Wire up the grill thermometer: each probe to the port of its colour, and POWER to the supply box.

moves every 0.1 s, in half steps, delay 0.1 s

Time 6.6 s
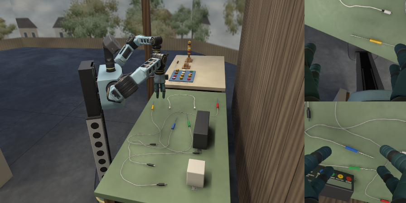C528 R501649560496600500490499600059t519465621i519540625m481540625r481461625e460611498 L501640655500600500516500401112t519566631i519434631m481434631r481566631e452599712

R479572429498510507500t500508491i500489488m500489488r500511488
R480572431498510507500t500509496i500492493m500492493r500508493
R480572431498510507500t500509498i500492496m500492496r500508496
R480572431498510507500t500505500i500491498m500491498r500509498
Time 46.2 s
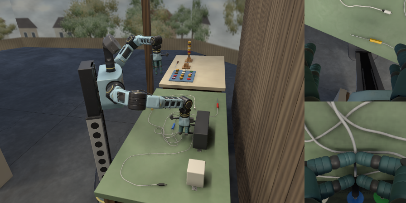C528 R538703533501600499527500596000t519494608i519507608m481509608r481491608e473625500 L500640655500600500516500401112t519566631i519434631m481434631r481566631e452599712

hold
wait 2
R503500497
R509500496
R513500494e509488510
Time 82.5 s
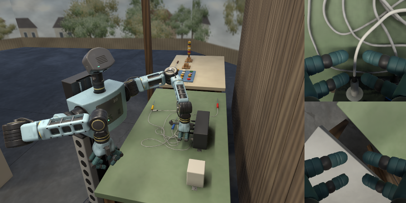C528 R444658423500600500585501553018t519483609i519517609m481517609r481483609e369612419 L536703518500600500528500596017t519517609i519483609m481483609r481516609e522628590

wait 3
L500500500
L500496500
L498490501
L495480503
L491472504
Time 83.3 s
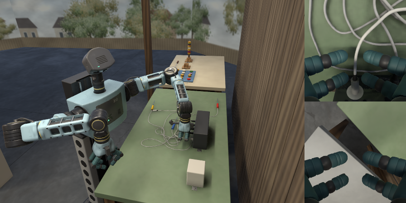C528 R444658423500600500585501553018t519483609i519517609m481517609r481483609e369612419 L536702518500600500528500596018t519517609i519483609m481483609r481517609e522628590

L491472504e495484505
hold
hold
hold
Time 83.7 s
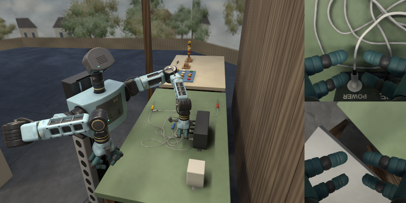C528 R444658423500600500585501553018t519483609i519517609m481517609r481483609e369612419 L535698518500600500528500596018t519517609i519483609m481483609r481517609e522626591

hold
hold
R499492502e500492500 L498492501e500492500
R498478501e500478500 L498478501e500478500
R498460501e500460500 L498460501e500460500
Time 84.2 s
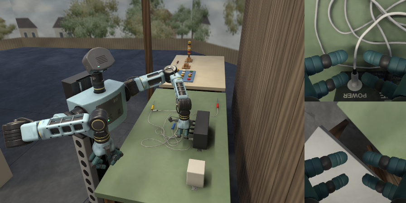C528 R444658423500600500585501553018t519483609i519517609m481517609r481483609e369612419 L535697518500600500528500596018t519517609i519483609m481483609r481517609e521626591

R498444501e500448500 L499444502e500448500
R499432502e501438502 L499432502e499440502
R499434502e501440502 L499434502e499440502
R499442502e501442502 L498442501e500444500
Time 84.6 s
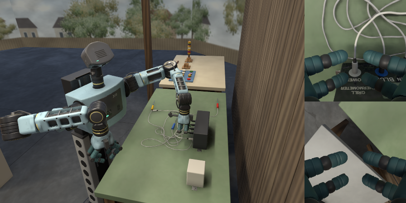C528 R444648423500600500585500553018t519483609i519517609m481517609r481483609e369604419 L535688518500600500528500596018t519517609i519483609m481483609r481517609e521618591

R498446501e500446500 L498446501e500446500
R498446501e500446500 L498446501e500446500
R498448501e500446500 L499448502e500446500
R497448503e500446500 L499448502e500446500
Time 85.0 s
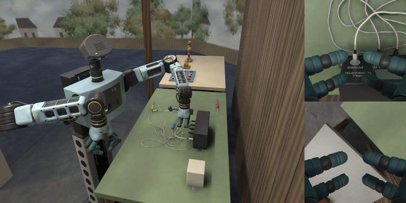C528 R444638423500600500585501553018t519483609i519517609m481517609r481483609e369593419 L535678518500600500528500596018t519517609i519483609m481483609r481517609e521607591

R497452503e499448498 L499452502e500448500
R499462502e499454498 L498462501e501452498
L498478501
hold
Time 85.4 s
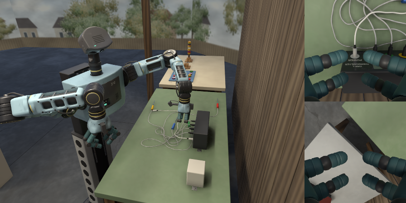C528 R444631423500600500585501553018t519483609i519517609m481517609r481483609e369585419 L535671518500600500528500596018t519517609i519483609m481483609r481517609e521599591

hold
hold
L496502524500508500500
L492508548500520500500
R497498503 L487516582500540500500
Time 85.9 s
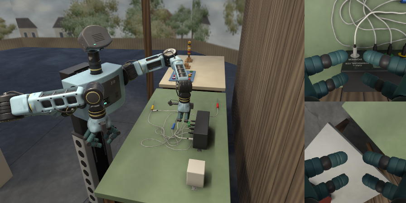C528 R444631423500600500585501553018t519483609i519517609m481517609r481483609e369585419 L535671518500600500529500596018t519517609i519483609m481483609r481517609e521599592

L483522608501558502500
L481524625501576502500
L479526632501586504500
L479526630502594501500
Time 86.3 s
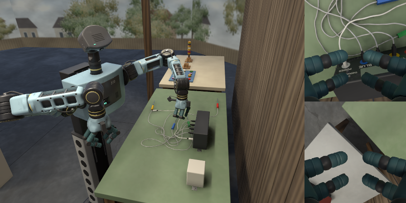C528 R444631423500600500585500553018t519483609i519517609m481517609r481483609e369585419 L533674534500600500555500584018t519517609i519483609m481483609r481517609e516603607

R498500501 L479526624502598501500
L480524619504600501500
L481524615506600500500
L482524612506600500500
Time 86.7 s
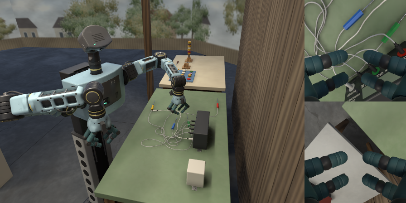C528 R444631423500600500585500553018t519483609i519517609m481517609r481483609e369585419 L530678557499600501593501536018t519517609i519483609m481483609r481517609e500614628

L482522610504600501500
L481522608504600499500
L477524609504600499500
L472526607506600498500
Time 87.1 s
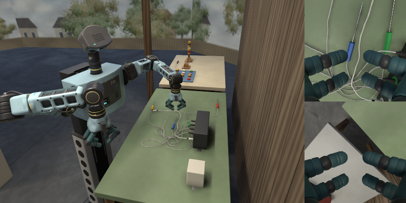C528 R444631423500600500585500553018t519483609i519517609m481517609r481483609e369585419 L527682575500600502598500480018t519517609i519483609m481483609r481517609e483621638

L466528606506598498500e378522532
L458530606505598497500
L449534605503598497500
L434540602503598497500
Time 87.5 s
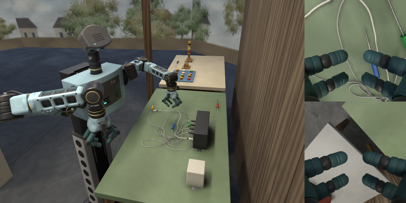C528 R444631423500600500585501553018t519483609i519517609m481517609r481483609e369585419 L522686590503600503577500436018t519517609i519483609m481483609r481517609e467624643

L423544601503598497500e365446499
Re498500501 L415546595503590497500e384410491
L413544587502580499500e412386486
L423536570502562499500e446390483
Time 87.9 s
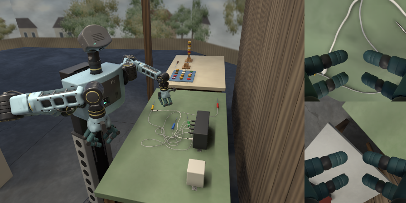C528 R444631423500600500585501553018t519483609i519517609m481517609r481483609e369585419 L509694608506600501527499404018t519517609i519483609m481483609r481517609e441612643

L440528553502544499500e473410484
L463516533e487444489
Le497470495
L493504506500504500500
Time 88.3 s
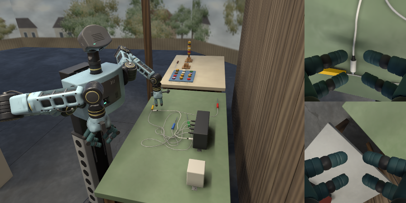C528 R444631423500600500585501553018t519483609i519517609m481517609r481483609e369584419 L500698616507600500504500400018t519517609i519483609m481483609r481517609e438601641

hold
hold
hold
L508522498e527502507
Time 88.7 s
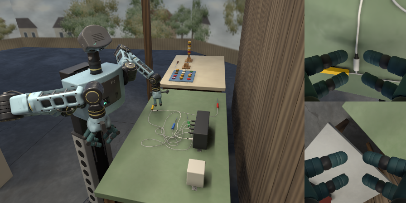C528 R444631423500600500585501553018t519483609i519517609m481517609r481483609e369584419 L499699617507600500502500400018t519517609i519483609m481483609r481517609e438600641

L514542498e553504513
L516560498e574502515
L512564499e578504512
L506556498e560506509
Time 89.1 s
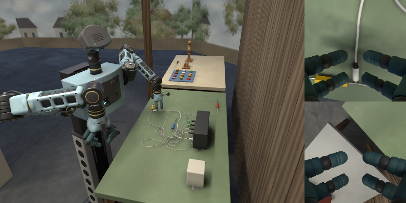C528 R444631423500600500585500553018t519483609i519517609m481517609r481483609e369585419 L501705617507600500502500400018t519517609i519483609m481483609r481517609e445600642

L502542499
L498524499
L498512499
hold
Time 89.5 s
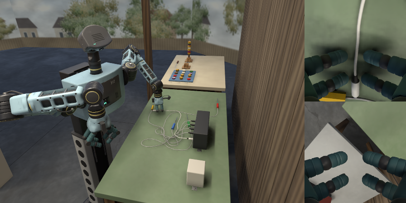C528 R444631423500600500585500553018t519483609i519517609m481517609r481483609e369585419 L502711617507600500502500400018t519517609i519483609m481483608r481516607e453601643

Lt500495500i500505500m500503502r500497502
hold
Lt500495500r500497502
Lt500495500i500505500m500503502r500497502
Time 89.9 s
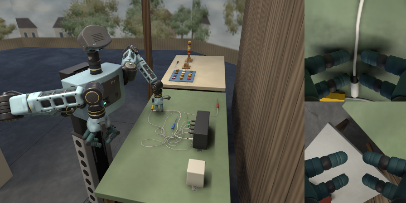C528 R444631423500600500585500553018t519483609i519517609m481517609r481483609e369585419 L502711616506600500502500400011t519513609i519487609m481486607r481513607e453601643

Lt500495500i500505500m500503502r500497502
Lt500495500i500505500m500503502r500497502
Lt500495500i500505500m500503502r500497502
Lt500495500i500505500m500498502r500502502
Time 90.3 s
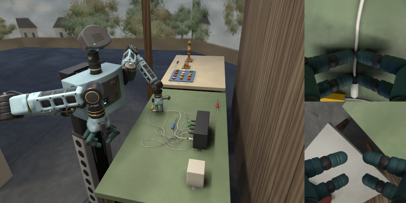C528 R444631423500600500585500553018t519483609i519517609m481517609r481483609e369585419 L502711616506600500502500400000t519507609i519492609m481490607r481509607e453601643

Lt500495500i500505500
Lt500494500i500506500
Lt500498498i500503498m500501500r500499500
Lt500497497i500506496m500504499r500496499
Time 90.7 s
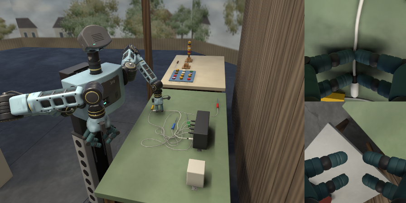C528 R444631423500600500585500553018t519483609i519517609m481517609r481483609e369585419 L502711616507600500502500400000t519505611i519492611m481489608r481510608e453601643

Lt500495495i500508494m500507497r500493497
hold
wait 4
L501494502
L501478502500498500500
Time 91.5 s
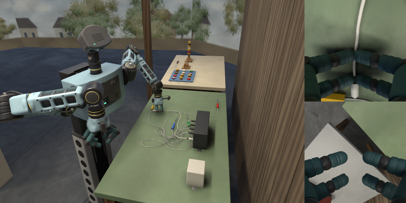C528 R444631423500600500585500553018t519483609i519517609m481517609r481483609e369585419 L502711616507600500502500400000t519506609i519493609m481491607r481508607e453601643

L504450499500492500500
L509422494500486500500e476450486
L528402482500474500500
L548394469498466501500
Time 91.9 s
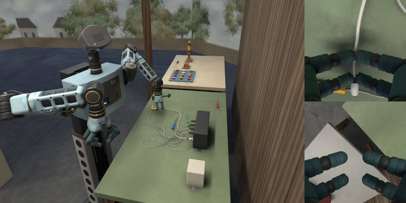C528 R444630423500600500585501553018t519483609i519517609m481517609r481483609e369585419 L502705616507600501505500400000t519506609i519493610m481491608r481508608e450598642

L571398454499456502500
L584408443499450502500
L588422425499444502500e576532513
L581434406498440501500
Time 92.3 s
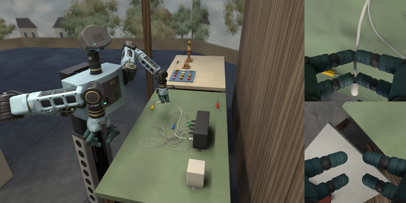C528 R444630423500600500585501553018t519483609i519517609m481517609r481483609e369585419 L514686609505600502531500405000t519506609i519493610m481491608r481508608e455596642

L561446387498436501500
L540460371498434501500
L515476362498432501500
L496488358498428501500
